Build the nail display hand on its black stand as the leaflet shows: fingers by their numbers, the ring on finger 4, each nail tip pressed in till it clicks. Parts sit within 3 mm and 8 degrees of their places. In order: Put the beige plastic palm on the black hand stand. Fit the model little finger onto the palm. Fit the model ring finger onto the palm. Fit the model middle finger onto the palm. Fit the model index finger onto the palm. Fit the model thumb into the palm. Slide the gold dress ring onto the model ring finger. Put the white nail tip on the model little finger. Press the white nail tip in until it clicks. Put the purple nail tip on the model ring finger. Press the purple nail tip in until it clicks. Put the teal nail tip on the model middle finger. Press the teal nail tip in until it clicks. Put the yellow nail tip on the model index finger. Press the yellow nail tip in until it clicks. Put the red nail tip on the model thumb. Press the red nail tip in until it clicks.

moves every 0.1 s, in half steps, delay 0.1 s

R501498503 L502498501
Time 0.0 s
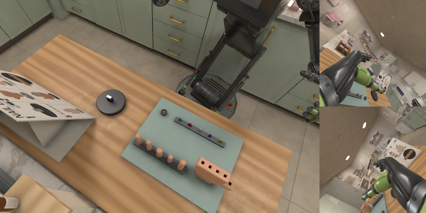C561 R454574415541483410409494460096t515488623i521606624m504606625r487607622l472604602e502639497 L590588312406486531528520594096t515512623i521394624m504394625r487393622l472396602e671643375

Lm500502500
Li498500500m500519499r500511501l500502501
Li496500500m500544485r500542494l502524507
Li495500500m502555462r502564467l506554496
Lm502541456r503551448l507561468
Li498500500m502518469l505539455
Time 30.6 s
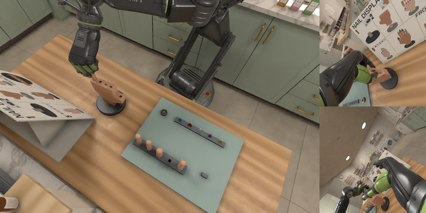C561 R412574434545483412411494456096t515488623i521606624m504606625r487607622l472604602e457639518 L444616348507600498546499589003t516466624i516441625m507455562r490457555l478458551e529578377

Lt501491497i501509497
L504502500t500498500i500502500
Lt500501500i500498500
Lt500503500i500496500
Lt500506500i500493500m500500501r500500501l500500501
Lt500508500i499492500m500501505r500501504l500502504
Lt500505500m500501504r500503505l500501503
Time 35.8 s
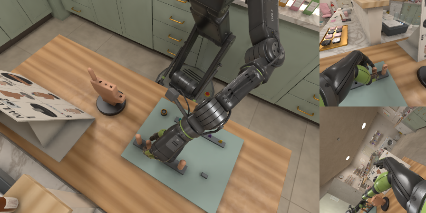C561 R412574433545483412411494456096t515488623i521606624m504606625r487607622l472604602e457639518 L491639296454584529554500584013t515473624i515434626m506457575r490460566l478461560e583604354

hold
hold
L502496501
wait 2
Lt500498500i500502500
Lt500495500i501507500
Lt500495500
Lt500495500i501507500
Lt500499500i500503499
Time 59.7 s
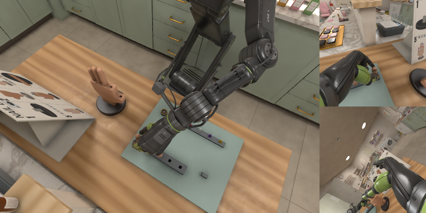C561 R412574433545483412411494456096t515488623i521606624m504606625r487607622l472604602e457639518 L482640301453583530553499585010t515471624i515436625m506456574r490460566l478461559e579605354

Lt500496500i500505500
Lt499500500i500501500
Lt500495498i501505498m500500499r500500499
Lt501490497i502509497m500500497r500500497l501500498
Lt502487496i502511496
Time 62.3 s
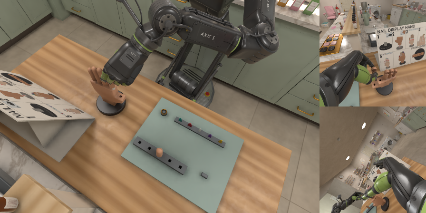C561 R412574434545483412411494456096t515488623i521606624m504606625r487607622l472604602e457639518 L462603337451583526547500588005t515467624i516440625m507455562r490457556l478458551e571591353

L492518518
hold
L504504500
hold
hold
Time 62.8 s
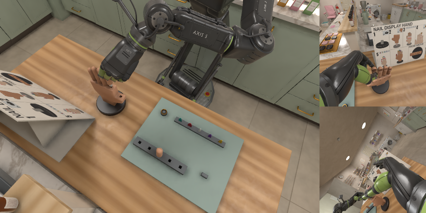C561 R412574433545483412411494456096t515488623i521606624m504606625r487607622l472604602e457639518 L459606341451583526547500588005t515467624i516440625m507455562r490457556l478458551e568592354

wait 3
L504498497
hold
L504498500
hold
hold
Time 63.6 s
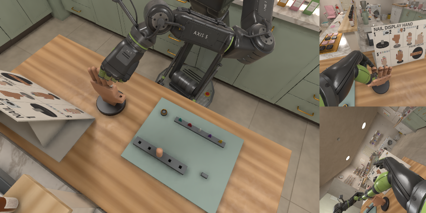C561 R412574433545483412411494456096t515488623i521606624m504606625r487607622l472604602e457639518 L460607340451583526547500588005t515467624i516440625m507455562r490457556l478458551e568592354

hold
L500500504497498501500
L499500506495496502500
L501502507
hold
hold
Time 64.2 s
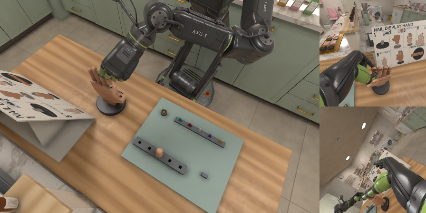C561 R412574433545483412411494456096t515488623i521606624m504606625r487607622l472604602e457639518 L459607341450584523545502589005t515467624i516440625m507455562r490457556l478458551e568593354

L503500499
L503504499
L502508501
L504510502
L504510502
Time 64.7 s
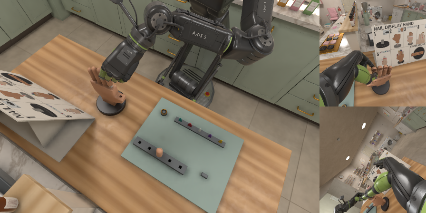C561 R412574433545483412411494456096t515488623i521606624m504606625r487607622l472604602e457639518 L459609341450584523545502589005t515467624i516440625m507455562r490457556l478458551e569593354

L502508501
L502508501
L502510501
L504510500
L504506500
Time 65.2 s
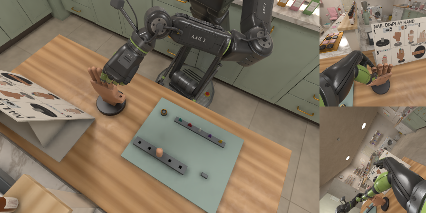C561 R412574433545483412411494456096t515488623i521606624m504606625r487607622l472604602e457639518 L459612341450583523545502589005t515467624i516440625m507455562r490457556l478458551e569595354

hold
L502504501
hold
hold
L503498499500500500500
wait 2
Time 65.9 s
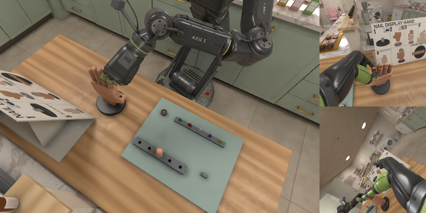C561 R412574434545483412411494456096t515488623i521606624m504606625r487607622l472604602e457639518 L459612341450583523545502589005t516467624i516440625m507455562r490457556l478458551e569596354

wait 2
Lt500494498i501507498
Lt501500500i500501500
Lt500502500i500498500
Lt500504500i500496500
Lt500508500i500491500m500500502r500501502l500501501
Lt499508500i499491500m500503504r501504503l501503503
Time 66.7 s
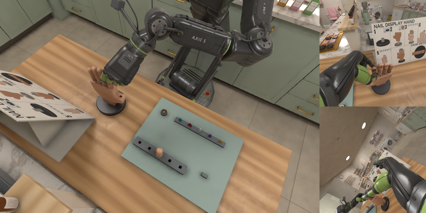C561 R412574433545483412411494456096t515488623i521606624m504606625r487607622l472604602e457639518 L459612341450583523545502589009t516470624i516438625m507455562r490457556l478458551e569596354

Lt500505500m500500505r500501505l500502503
Li500498500m500500506r500501504l501502505
Lm500500506r500500506
Lm500500503r500501505l501500504
L504492502m500500502r500500504l500500502
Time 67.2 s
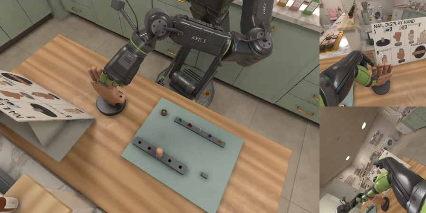C561 R412574433545483412411494456096t515488623i521606624m504606625r487607622l472604602e457639518 L459612341450583523545502589020t515477624i515429625m507456570r490459562l478461557e569596354

L504484502m500500502r500500502l500500502
L509472495
L517460482m500500502
L537464460501502498500
L557486436501504498500
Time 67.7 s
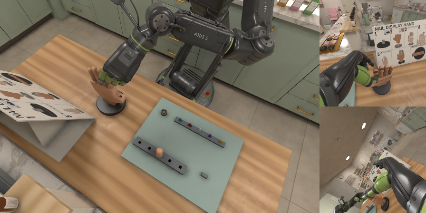C561 R412574434545483412411494456096t515488623i521606624m504606625r487607622l472604602e457639518 L461607339450583523545502589019t515477624i515429625m507457573r490460566l478461559e570593353

L568510421501504498500
L569526418501506498500
L566534420501506498500e546504495
L564540420501504498500e538508498
L562542423501504498500e529512500
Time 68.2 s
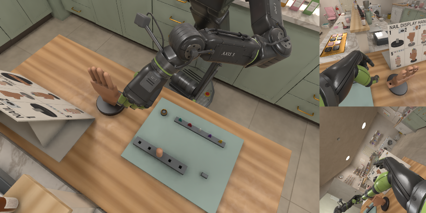C561 R412574433545483412411494456096t515488623i521606624m504606625r487607622l472604602e457639518 L477610320453584526549501587019t515477624i515429625m507457574r490460566l478461559e582594351

L561546427499506497500
L560550429
L559556430500504500500
L556558438
L546552449498502499500
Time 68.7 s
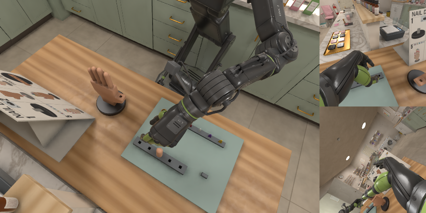C561 R412574433545483412411494456096t515488623i521606624m504606625r487607622l472604602e457639518 L492624299455585528553500585019t515477624i515429625m507457574r490460566l478461559e588597352

L532544464
L517532483
L506520496
L502506501500500500500
hold
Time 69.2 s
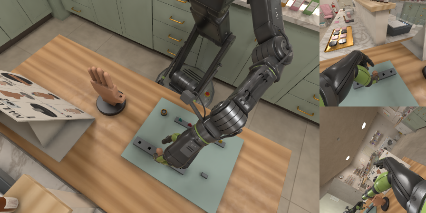C561 R412574433545483412411494456096t515488623i521606624m504606625r487607622l472604602e457639518 L500635290456585528554500584019t515477624i515429625m507457574r490460566l478461559e587601353

L501496503
hold
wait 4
L500496504
hold
hold
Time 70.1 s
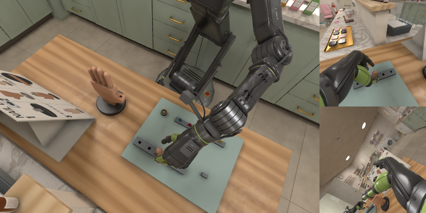C561 R412574433545483412411494456096t515488623i521606624m504606625r487607622l472604602e457639518 L499635291456585528554500584019t515477624i515429625m507457574r490460566l478461559e587601353

hold
L501506503t500499500i500502500
L500516500t500494500i500507499m500500499r500500499l501500499
L500526500499502497500t500499500i500502500m500500501r500500501l501500500
L501532503t500494499i500506499m500500499r500500499l500500499
L501530503500500500500t500501500i500498500m500500501r500500501l500500501
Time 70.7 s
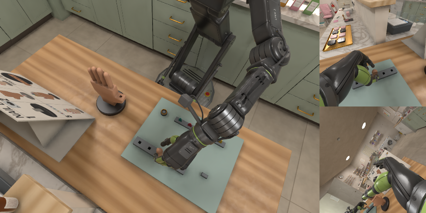C561 R412574433545483412411494456096t515488623i521606624m504606625r487607622l472604602e457639518 L499639290457586528554500584014t515474624i515433625m507457574r490460566l479461559e586602353

L504520502
L502508501
L501502503
hold
hold
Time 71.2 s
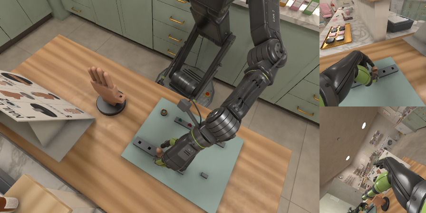C561 R412574433545483412411494456096t515488623i521606624m504606625r487607622l472604602e457639518 L499644290457585528554500584015t515474624i515432625m507457574r490460566l479461560e585604354

Lt500497500i500503500
hold
Lt500497500
Lt500497500i500503500
Li500503500
Lt500497500i500503500
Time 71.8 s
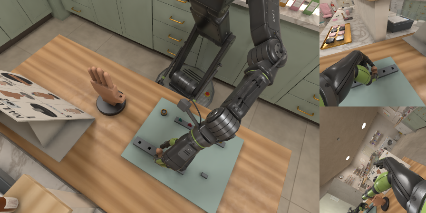C561 R412574433545483412411494456096t515488623i521606624m504606625r487607622l472604602e457639518 L499644291457586528554500584010t516471624i516435625m507457574r490460566l479461560e585604354

Li500504500
Lt500499500i500502500r500500499
Lt500494498i501506498m500500498r500500498l500500498
Lt500489497i501510497m500500497r500500497l501500497
Li501510497m500500497r500500497
Lt501488497i502511497m500500497r500500497l501499497
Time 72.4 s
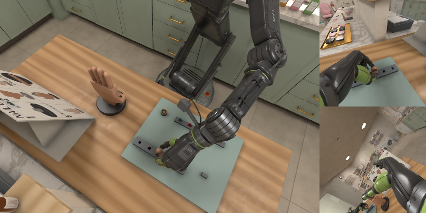C561 R412574433545483412411494456096t515488623i521606624m504606625r487607622l472604602e457639518 L499644290457586528554500584007t515469624i516438625m507456573r490460565l479461558e585604354

Lt501488497i502512497m500500497r500500497
Lt501487496i502512496m500500497r500500497l500500498
Lm500500497r500500497l500500498
L501496503m500500497l500500498
L501488503m500500497r500499497l500499498
